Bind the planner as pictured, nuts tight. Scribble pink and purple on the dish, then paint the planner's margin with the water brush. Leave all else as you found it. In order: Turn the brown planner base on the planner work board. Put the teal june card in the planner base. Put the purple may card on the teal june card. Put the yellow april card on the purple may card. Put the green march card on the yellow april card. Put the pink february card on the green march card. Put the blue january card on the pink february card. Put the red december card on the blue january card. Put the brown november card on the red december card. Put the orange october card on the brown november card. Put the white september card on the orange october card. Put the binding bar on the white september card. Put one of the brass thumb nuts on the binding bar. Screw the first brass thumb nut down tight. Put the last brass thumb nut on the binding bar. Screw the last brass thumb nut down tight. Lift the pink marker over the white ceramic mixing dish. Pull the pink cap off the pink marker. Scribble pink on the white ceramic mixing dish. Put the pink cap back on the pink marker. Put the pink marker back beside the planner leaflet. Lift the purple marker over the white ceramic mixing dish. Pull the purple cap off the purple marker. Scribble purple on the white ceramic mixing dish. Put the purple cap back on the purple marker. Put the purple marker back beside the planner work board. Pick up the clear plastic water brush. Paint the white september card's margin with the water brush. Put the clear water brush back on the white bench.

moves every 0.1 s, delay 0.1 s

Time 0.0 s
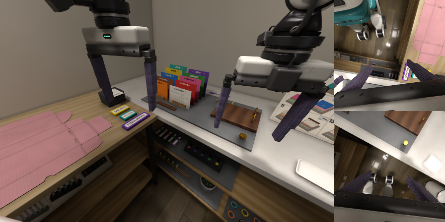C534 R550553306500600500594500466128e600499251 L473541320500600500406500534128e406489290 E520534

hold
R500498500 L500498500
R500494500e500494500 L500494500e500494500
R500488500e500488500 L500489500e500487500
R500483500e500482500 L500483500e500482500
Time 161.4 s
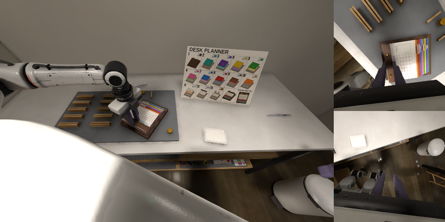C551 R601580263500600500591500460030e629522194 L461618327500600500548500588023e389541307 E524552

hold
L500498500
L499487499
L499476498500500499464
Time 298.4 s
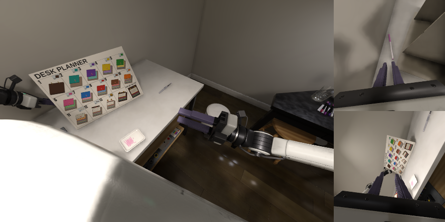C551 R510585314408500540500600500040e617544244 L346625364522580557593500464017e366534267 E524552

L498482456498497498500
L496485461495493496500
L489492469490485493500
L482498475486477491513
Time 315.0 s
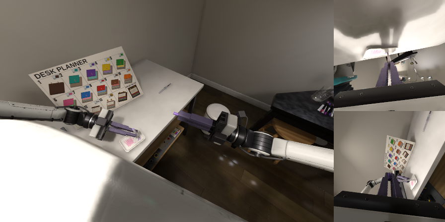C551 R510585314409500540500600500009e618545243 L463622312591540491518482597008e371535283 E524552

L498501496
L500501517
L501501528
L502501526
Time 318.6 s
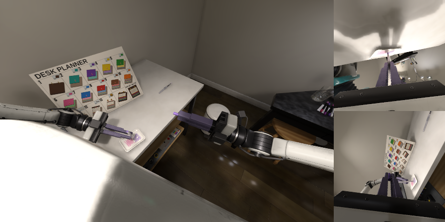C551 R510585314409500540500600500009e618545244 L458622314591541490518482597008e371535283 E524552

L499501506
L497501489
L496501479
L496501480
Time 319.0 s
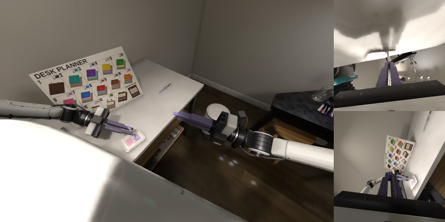C551 R510585314409500540500600500009e618545243 L458622315591540491518482597008e371535283 E524552

L498501494
L499501509
L500501518
L500501517
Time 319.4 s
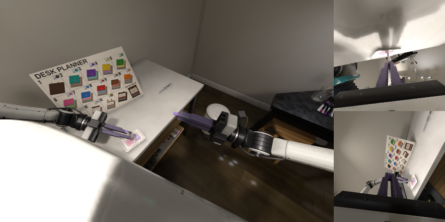C551 R510585314409500540500600500009e618545244 L457622312591540490518483597008e371534282 E524552

L497501500
L495501485
L495501491
L498501506
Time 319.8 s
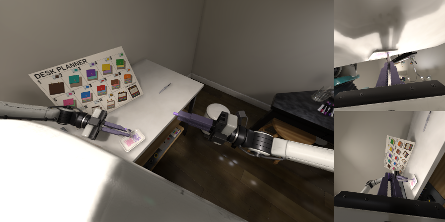C551 R510585314409500540500600500009e618545243 L456622313591540491518482597008e371533282 E524552

L499500509
L499499505
L500492502
L501485500e495493491
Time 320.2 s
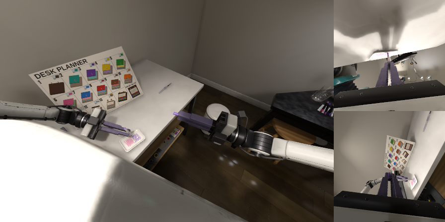C551 R510585314409500540500600500009e618545243 L455622315591541490518483597008e371534283 E524552

L500488500e497495493
Le499499498
hold
hold
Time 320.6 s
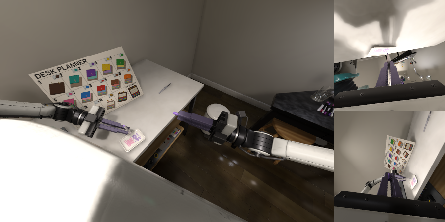C551 R510585314409500540500600500009e618545243 L455618315591541491518482597008e370532280 E524552

L498490511495486501500
L496480522490471502500
L496481526486466501500e493478472
L498486529484467499500e495487477
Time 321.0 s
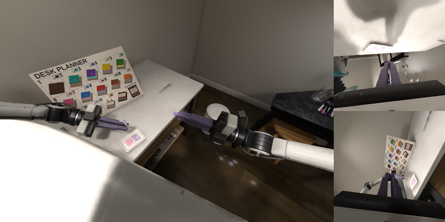C551 R510585314409500540500600500009e618545244 L454612321590543512490493599008e368524272 E524552

L500491530482468498500
L501496529481469498500
L502499528480471497500
L503500526479472495500
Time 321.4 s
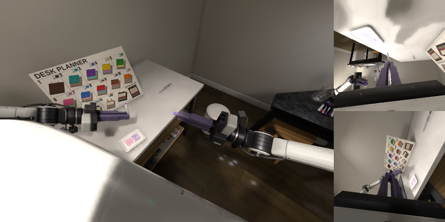C551 R510585314409500540500600500009e618545243 L454609332580547538450517585008e367522267 E524552

L503501524477472494500
L503502521476473494500
L504500518476475494500
L504498515476475493500
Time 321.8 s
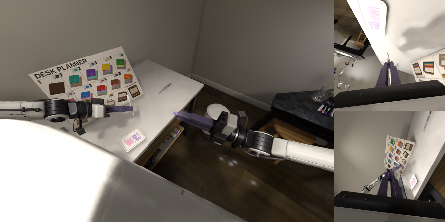C551 R510585314409500540500600500009e618545243 L456609344563559551422549539008e367528269 E524552

L504496512475475493500
L505492509475476494500
L506489506474477495500
L507485502473478496500
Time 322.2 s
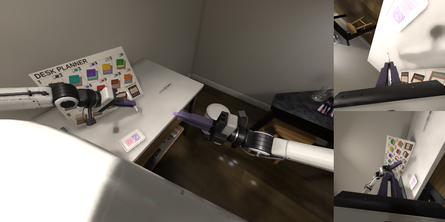C551 R510585314409500540500600500009e618545243 L458607349551572547423563487008e368532275 E524552

L507482498472479497500
R497500502 L508479493471480498500
R483500508 L508478488471480500500
R467500515 L508477483470482502500
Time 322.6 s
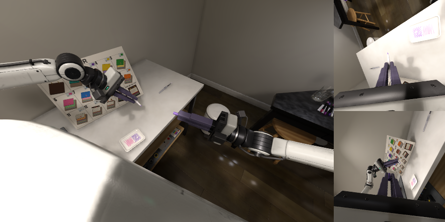C551 R509585315409500540500600500009e617545244 L461599348543585530436552443008e371534284 E524552

R461500517 L508476478469483504500
R465500516e489510512 L509477474470485505500e521496532
R471500513e482512516 L513482475477489505500
R476501510e484509514 L515488480484493504500
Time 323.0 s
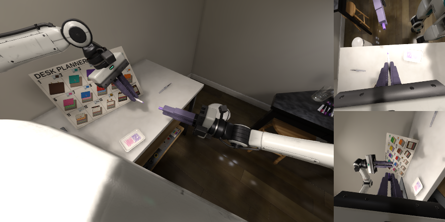C551 R493585322408500540500600500009e607552255 L466588337534594495456511411008e382533300 E524552

R486500506 L510495489492497502500
L503498497
hold
L500500500500500500500
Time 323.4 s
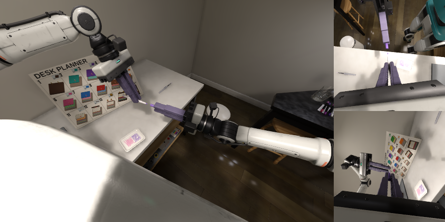C551 R487585324409500540500600500009e605553257 L469585333532594486459500409008e384533303 E524552

L500501500
hold
hold
hold
R495501503
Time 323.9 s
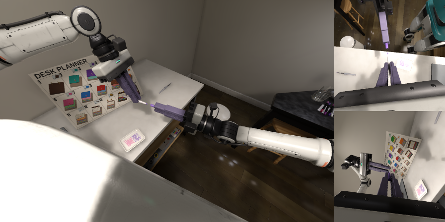C551 R488585324409500540500600500009e605553257 L469585333532594486459500409008e384533303 E524552

R490501506500500499500
R486500507
R483500507500501499500
R484501508
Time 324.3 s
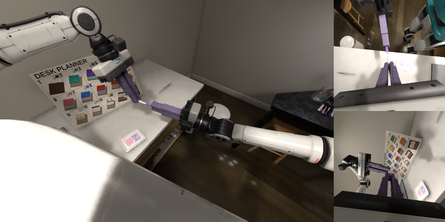C551 R484585326408501540501600500009e602554259 L469585333532594486459500409008e384533303 E524552

R485500507
R487500507
R489500505
R492499503
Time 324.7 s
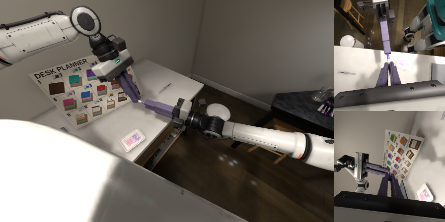C551 R477586329409502541502600500009e596557262 L468585333531594487460500408008e384533303 E524552

hold
R499499501
R502499499
R505499498
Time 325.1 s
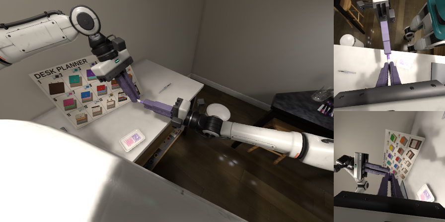C551 R477585329409501541501600500009e597557262 L468585333531594487460501408008e384533303 E524552

R506499497
R505500498
hold
hold
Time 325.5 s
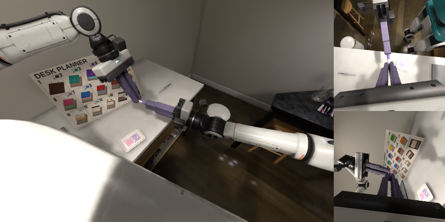C551 R478585328409501541502600500009e598556261 L469585332533594486459500409008e384533303 E524552

R502500500500500500531
hold
hold
hold
hold
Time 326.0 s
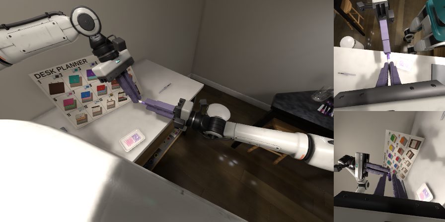C551 R479585328409501541501600500040e598556261 L469585333532594486459500409008e384533303 E524552

hold
R504501499
R520500491
R538500483
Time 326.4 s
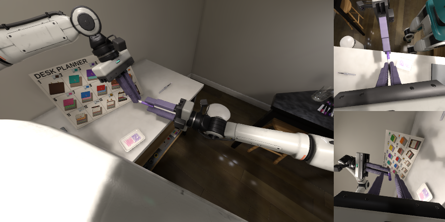C551 R480585328409501541501600500040e599556261 L469585333532594486459500409008e384533303 E524552

R546499479500499501500
R545499479 L496501499500501500500
R545500479 L474506493500507500500
R542500480500499501500 L452511486500513499500
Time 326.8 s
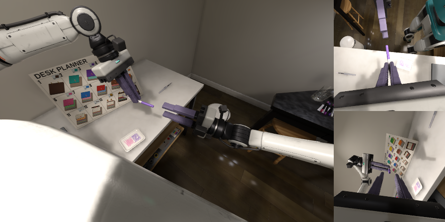C551 R501585319409501541501600500040e614547247 L467586332531594485457500410008e381533300 E524552

R525499487 L442513483499516499500
L440514483499517501500
R500500501 L440515483500517501500
L440515482500516501500
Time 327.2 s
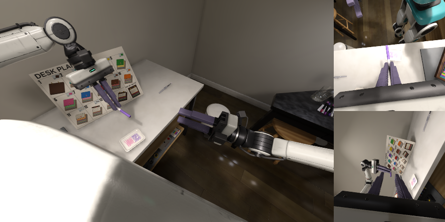C551 R510585314409500540500600500040e618545243 L445591326529593479439501420008e373533286 E524552

L441514482499516501500
L441514482499517501500e491499471
L441514483499517501500e492501472
L441513483499517501500
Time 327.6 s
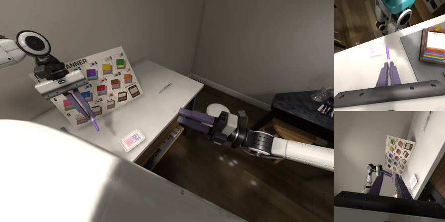C551 R510585314408500540500600500040e617544244 L415598317522593472420501440008e366532267 E524552

L441513483499517501500
L440513484499517501500
L440513485499517501500
L440513485499517501500
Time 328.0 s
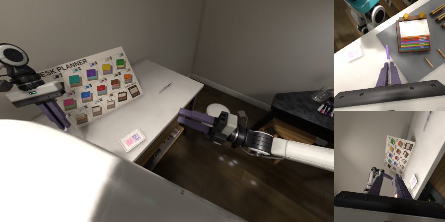C551 R510585314408500540500600500040e617545244 L389604309514593466407500463008e365530258 E524552

L440512485499517501500e499500489
L439512486499517502500
L439512487499518502500
L439513487499518501500
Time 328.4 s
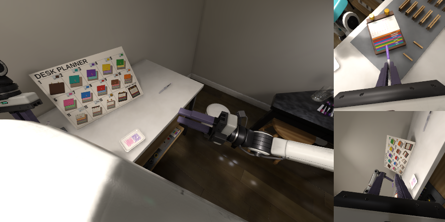C551 R510585314408500540500600500040e617545244 L365609303506592462401500484008e365530255 E524552

L440514487499517501500
L440515487500517501500
L440516487501517501500
L441519486502516500500e500507502
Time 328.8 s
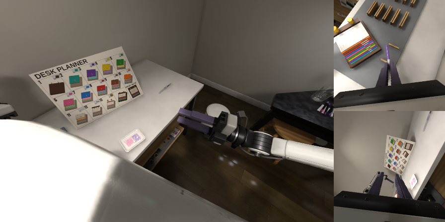C551 R510585314408500540500600500040e617545244 L339615296496592460401500510008e365529256 E524552

L444522485503515500500
L449525485504514499500
L460524488504512500500
L473523493504508500500
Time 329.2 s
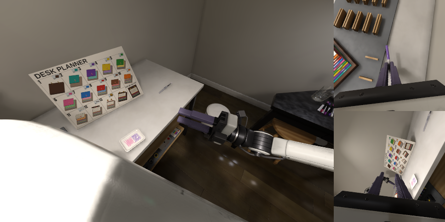C551 R510585314408500540500600500040e618545244 L314624289490593465405502532008e365533258 E524552

L486520498
L495516501
L499509502
L500502502501501501510
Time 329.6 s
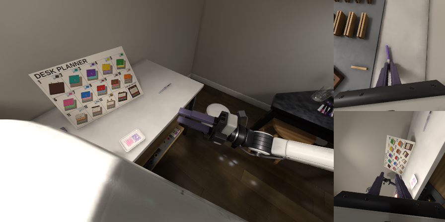C551 R510585314408500540500600500040e618544244 L307634286487594469408501539008e365537262 E524552

hold
L500500500500500500500
hold
hold
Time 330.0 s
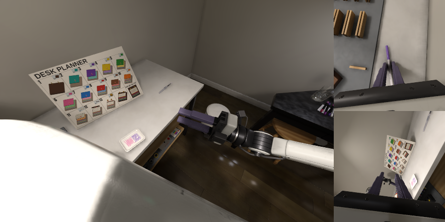C551 R510585314408500540500600500040e618545244 L307634287487594469408500539018e365537262 E524552

hold
R527495492498506498500 L498486498500501502500
R555490483496512497500 L496471496499503505500
R565487479497515498500 L491465492498507513500
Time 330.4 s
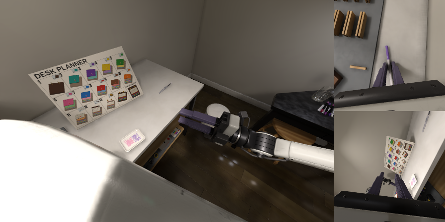C551 R515584313410502543501600498040e621543238 L306632286486594469408499540018e365535259 E524552

R564487481498517499500 L486467493498511521514e500473468
R563487482500519500500 L488469502501515525500e503473465
R563487480503520500500 L495469511505518525500e506473466
R565487479504522501500 L504470519508519524500e507479470
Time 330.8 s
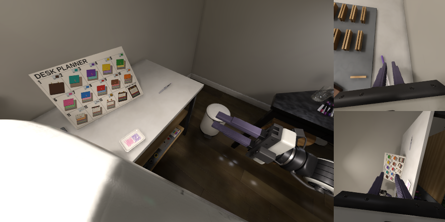C551 R547578304427505569502600495040e630537198 L301615285450583475423470556026e366521242 E524552

R560487481504523502500 L511473525509520522500e507486475
R536492489503514501500 L516476529510520520500e507490477
R512498497 L521477531510520519500e505498481
L527478533509521518500e504502482
